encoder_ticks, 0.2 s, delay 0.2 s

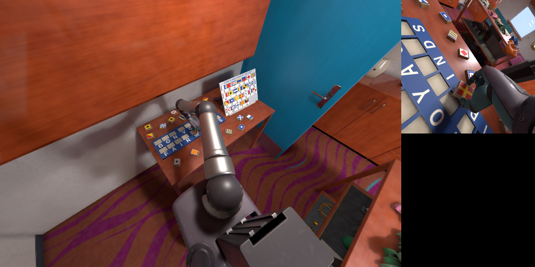R joints 20 87 31 41 129 -94 -28, 591 -168 69, -5 6 -100, -84 -54 1, 23, tips 14 21 124, 14 72 125, 6 45 62, -10 43 56, -22 41 51. Torso joints 764. Base. Camera 8 117 900, 52 -29 -81, -48 -88 0
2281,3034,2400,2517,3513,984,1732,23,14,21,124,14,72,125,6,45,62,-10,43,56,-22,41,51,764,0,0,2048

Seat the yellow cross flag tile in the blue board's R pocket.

2206,3113,2472,2355,3638,873,1943,8,16,34,122,16,59,123,6,44,63,-10,44,55,-21,41,52,764,0,0,2048
